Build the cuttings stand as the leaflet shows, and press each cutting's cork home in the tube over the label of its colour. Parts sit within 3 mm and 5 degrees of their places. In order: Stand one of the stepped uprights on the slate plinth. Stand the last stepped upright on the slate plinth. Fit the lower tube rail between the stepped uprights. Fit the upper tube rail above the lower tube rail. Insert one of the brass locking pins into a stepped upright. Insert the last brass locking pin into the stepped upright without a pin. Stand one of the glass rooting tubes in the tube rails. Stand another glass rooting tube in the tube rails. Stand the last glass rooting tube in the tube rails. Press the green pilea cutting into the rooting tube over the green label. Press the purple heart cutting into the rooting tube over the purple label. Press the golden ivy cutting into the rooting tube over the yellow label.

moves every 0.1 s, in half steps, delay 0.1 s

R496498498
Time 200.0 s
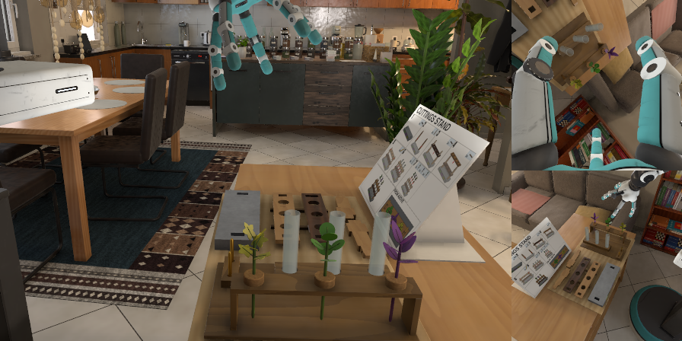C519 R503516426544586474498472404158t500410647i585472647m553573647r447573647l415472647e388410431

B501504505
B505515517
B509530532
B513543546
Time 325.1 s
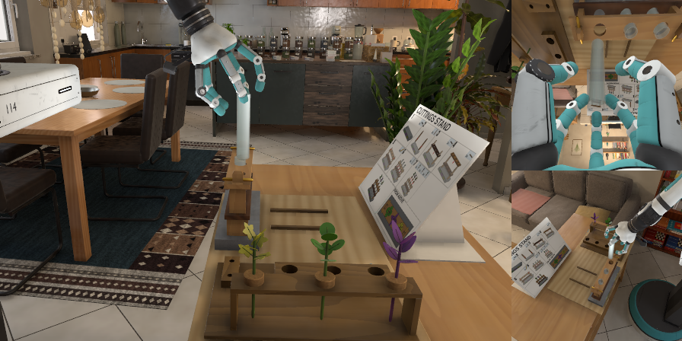C519 R490539475551586499571459557061t500445647i552483647m512516648r476533646l482493648e402412432

R493532501
hold
R499498497
hold
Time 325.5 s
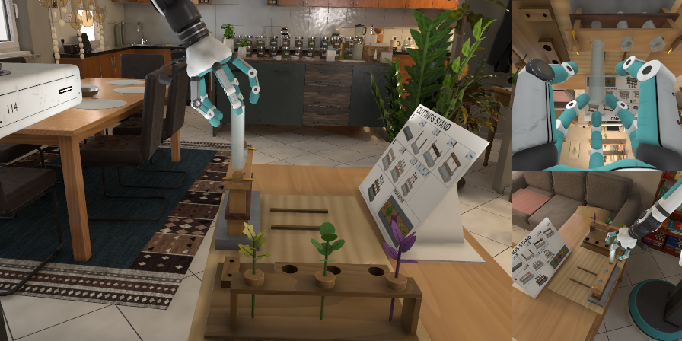C519 R488545476550587499571459557061t500445647i552483647m512516648r476533646l482493648e405413435

hold
hold
R501498498
hold
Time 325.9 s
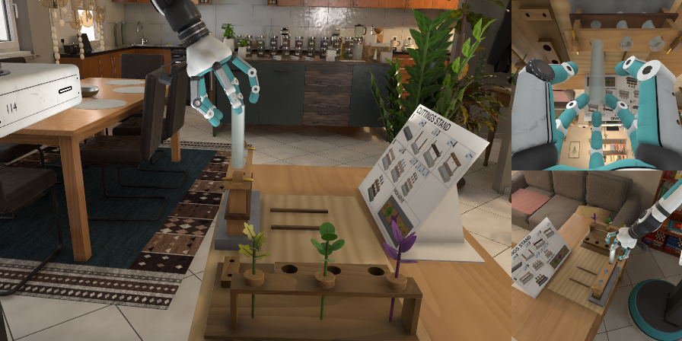C519 R488545476550587499571459557061t500445647i552483647m512516648r476533646l482493648e405413435

hold
R499498497
hold
hold
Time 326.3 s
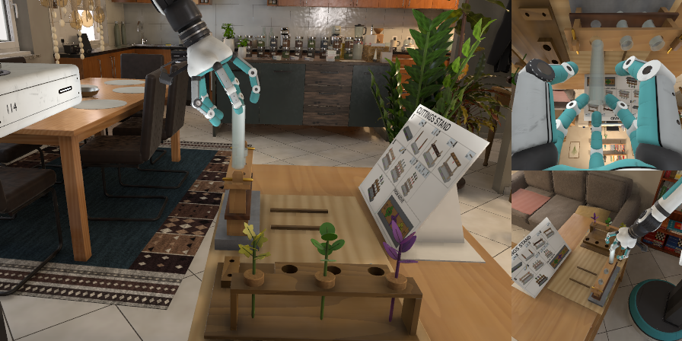C519 R489545476550587500571459557061t500445647i552483647m512516648r476533646l482493648e405413435

R500506496498500499500
R500512496496500498500
R500514496
R499512497
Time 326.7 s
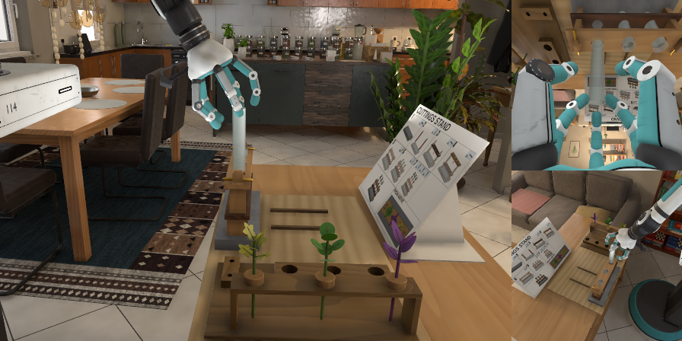C519 R489547476550586498571460558061t500445647i552483647m512516648r476533646l482493648e406414436

R497516497
R497522497
R499538497
R499552497
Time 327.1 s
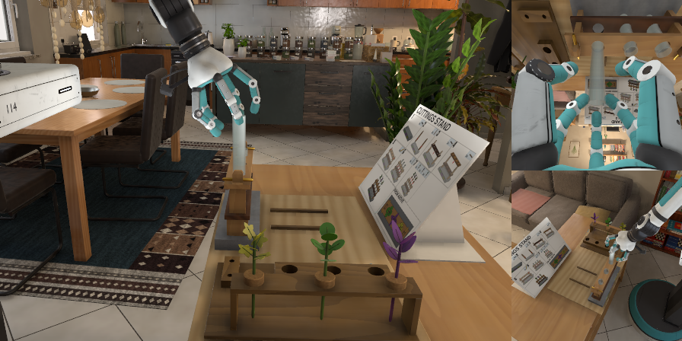C519 R489553475550586498571460558061t500445647i552483647m512516648r476533646l482493648e411416440

R499562497
R499560497
R499554497
R496548498
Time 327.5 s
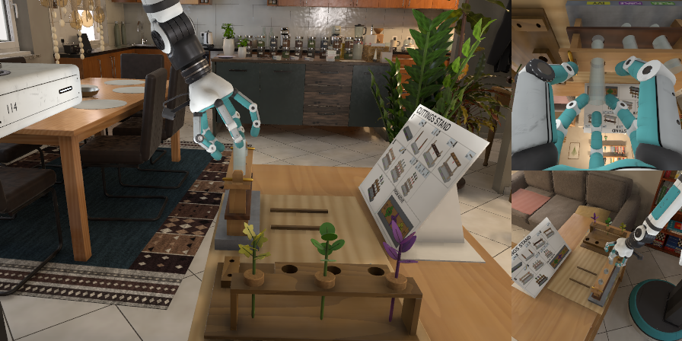C519 R489564475550586498571460558061t500445647i552483647m512516648r476533646l482493648e418420445

R496548498
R499550497
R499544497
R499534497
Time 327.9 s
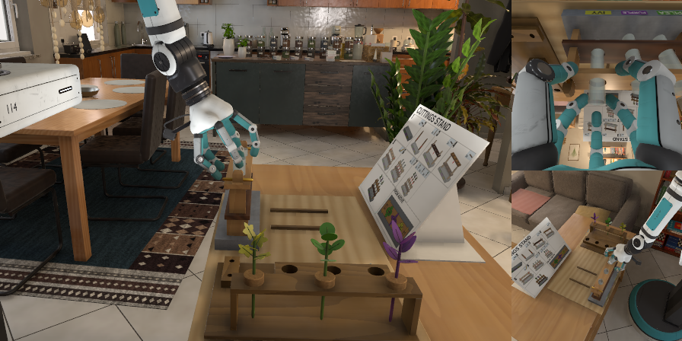C519 R489575475550586498571460558061t500445647i552483647m512516648r476533646l482493648e426426451

R497518497
hold
hold
Rm491492494l510506494
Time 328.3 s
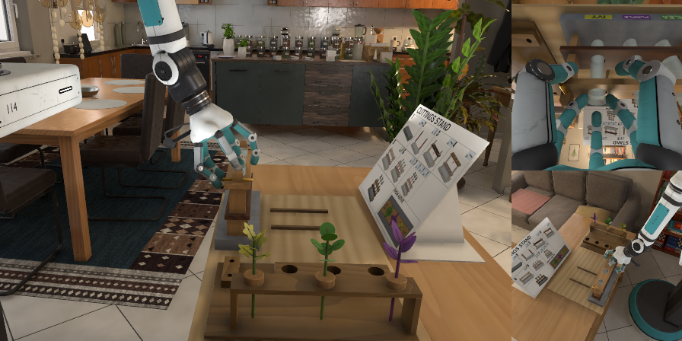C519 R489579475551586498571460558061t500445647i552483647m512516648r476533646l482493648e429430454

Rm504506500l497499500
Rm504505500l496499500
Rm504505499l494498501
R498498499m503505500l494498502
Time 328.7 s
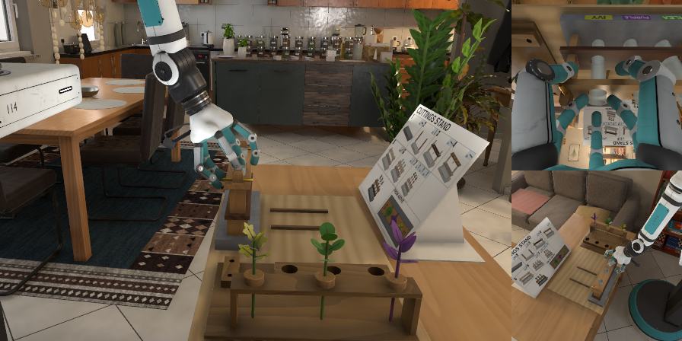C519 R489579475550586498571460558065t500445647i552483647m515520648r476533646l480493648e429430454

Rm501501501l496498502
Rl499499502
Rm499498500l502500501
Rl505500500
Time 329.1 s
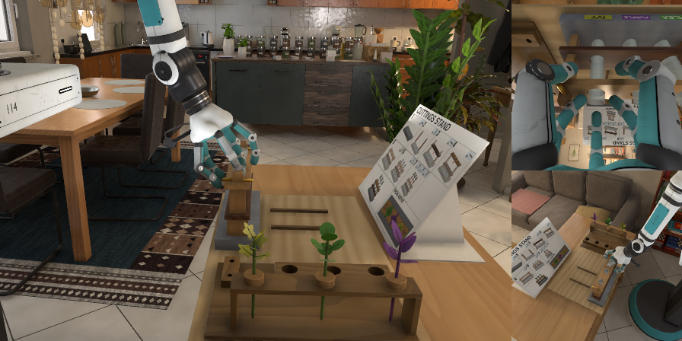C519 R489579476551586498571460558066t500445647i552483647m517523649r476533646l477492649e429430454

Rm499499500l507500499
Rl507499497
hold
Rl501497498
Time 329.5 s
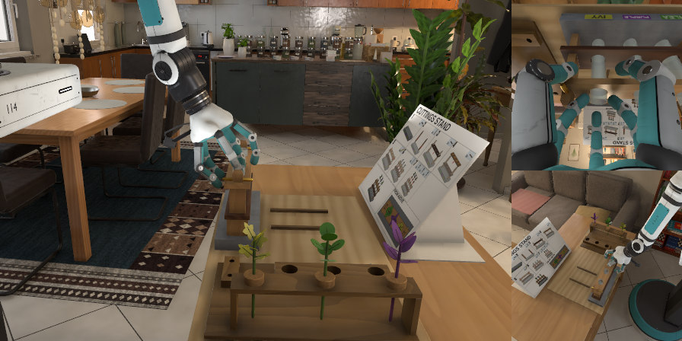C519 R489579475551586498571460558065t500445647i552483647m516521649r476533646l483493648e429429454

Rl497497499
Rl493496501
Rl491497502
Rl490499504
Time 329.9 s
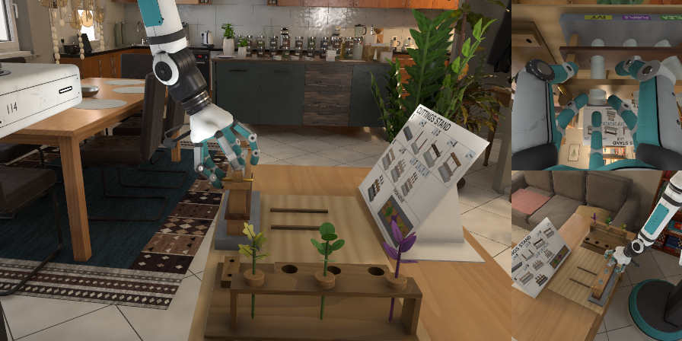C519 R489579476551586498571460558065t500445647i552483647m516521649r476533646l479490647e429430454

Rl495502503
Rl501505501
R497494497l505505500
R495480497l508503499
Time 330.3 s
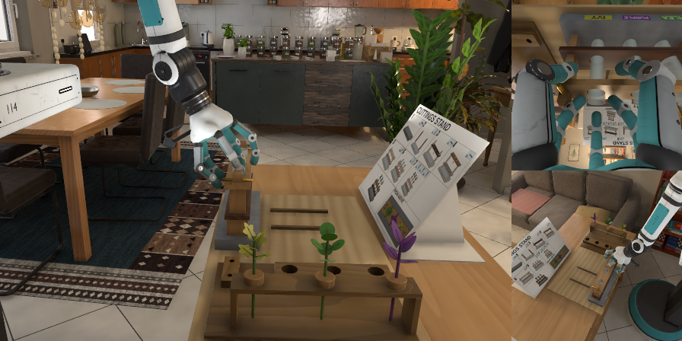C519 R489579475550586498571460558065t500445647i552483647m516521649r476533646l476494650e429430454

R492464498l506499498
R487450499m501501499l500497498
R486446498l495497500
R487448499m501501498l495498499
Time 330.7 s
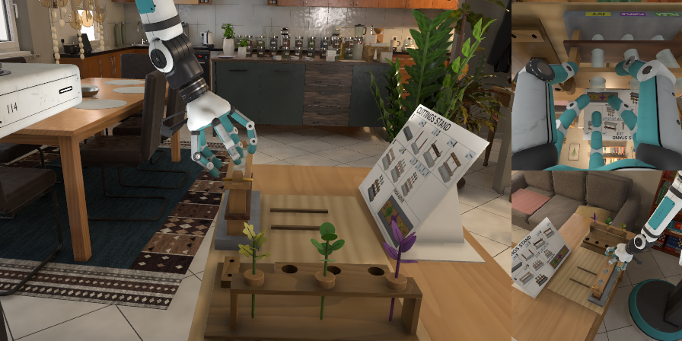C519 R488571475551586498571460558065t500445647i552483647m516522648r476533646l481494648e424425450

R490458498m501501499
R495476497
hold
R499498497
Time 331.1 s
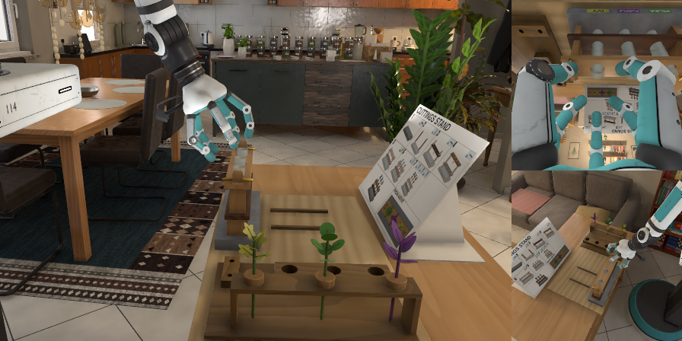C519 R486564475551586498571460558066t500445647i552483647m517523647r476533646l477492647e417420446

hold
hold
R503474488499502502500t500508500i493502500m511515500r497505500l478493500
R511454476501506503500
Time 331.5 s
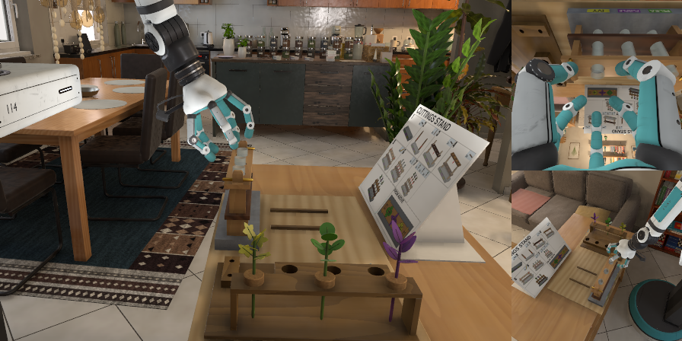C519 R487562475550587497571461558068t500447647i551483647m519526647r475534646l473491647e416419444

R527458451505514509500i494502500
R541478424507522514500
R552490411509526515500
R552496410507526514500
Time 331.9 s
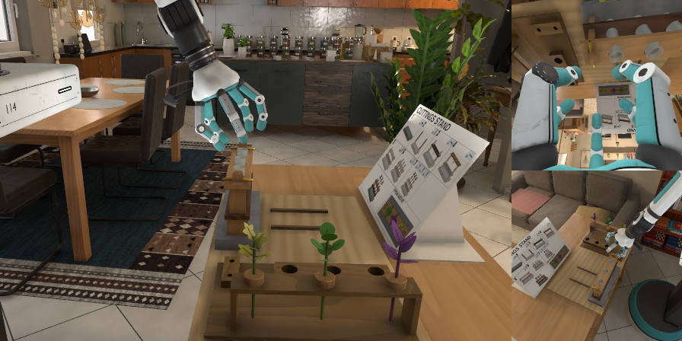C519 R493556463543590496580464547077t500453647i545485647m527537647r473538646l456485647e414417438

R549498408506528516500
R549496408506528516500
R551496409508526517500
R549498408508526517500
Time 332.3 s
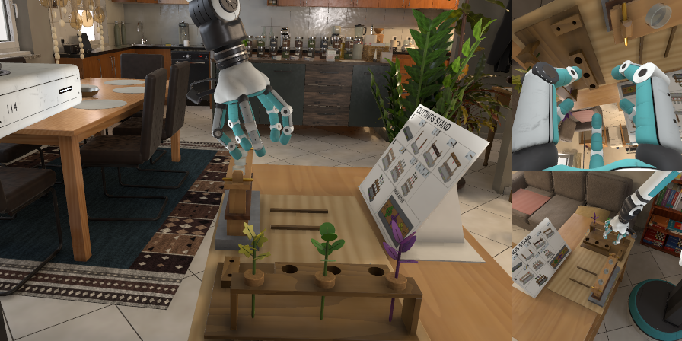C519 R503556444532595493592471528077t500453647i545485647m528538647r473538646l455485647e420418431

R549498408506528516500
R549498408506528516500
R549498408507526514500
R549498408507526514500
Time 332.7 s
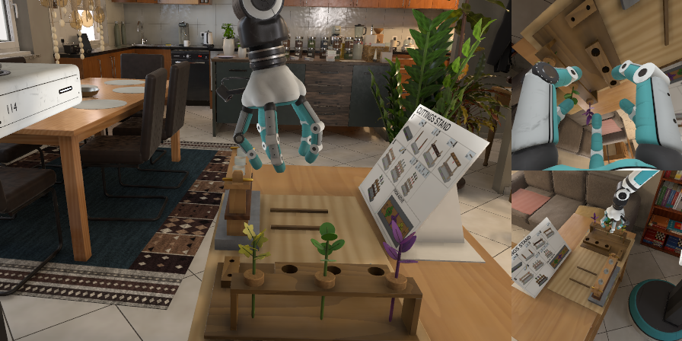C519 R513557424518598494598482508077t500453647i545485647m528538647r473538646l455485647e429421423

R549498408506528516500
R549500408506528516500
R547508412507526514500
R544516419505522513500
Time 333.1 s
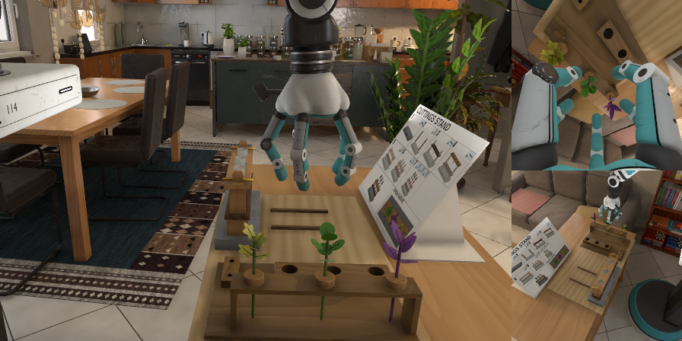C519 R523557405506600497599494487077t500453647i545485647m528538647r473538646l455485647e439428415

R527530446503514508500
R511538476501508503500
R500528496
R498508499
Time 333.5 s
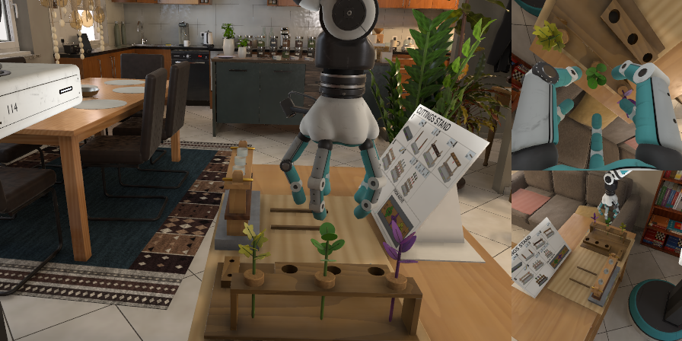C519 R528564395500600500597500478077t500453647i545485647m528538647r473538646l455485647e449438408

hold
hold
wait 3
R497498501
hold
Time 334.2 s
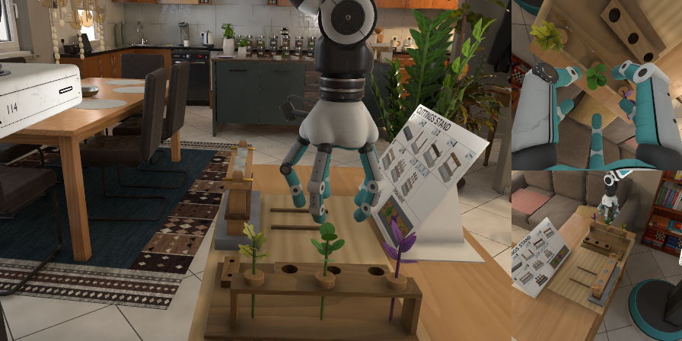C519 R528564395500600499597499478077t500453647i545485647m528538647r473538646l455485647e449438408

hold
hold
R495522497502500501500
R493546497
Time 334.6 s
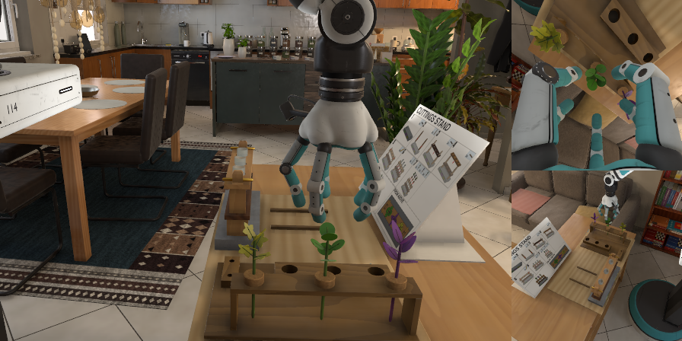C519 R528564396501600499598499478077t500453647i545485647m528538647r473538646l455485647e449438409

R495562497
R496564498
R496568500
R497566501
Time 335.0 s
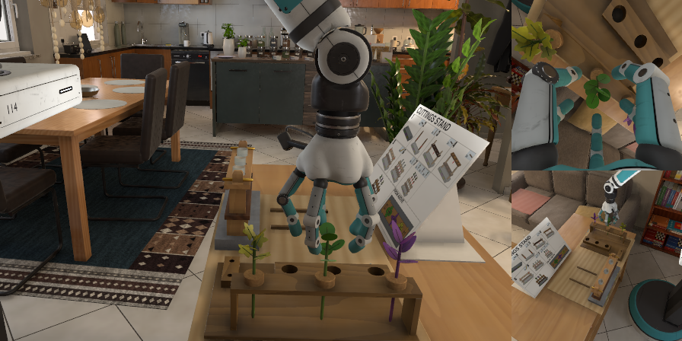C519 R527578395500600500597500478077t500453647i545485647m528538647r473538646l455485647e453444407

R498564499
R498558499
R498548499
R498534499
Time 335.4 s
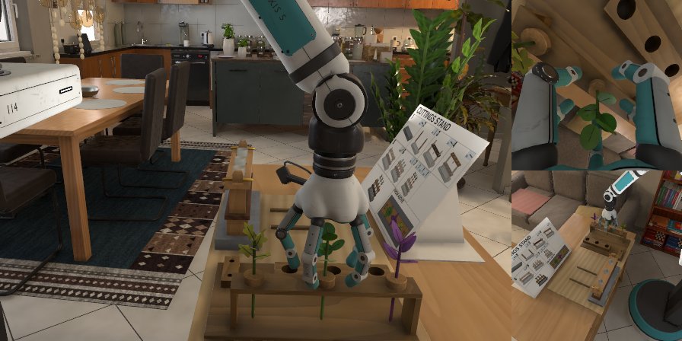C519 R527591396500600500597500478077t500453647i545485647m528538647r473538646l455485647e459452407

R496518498
hold
hold
hold
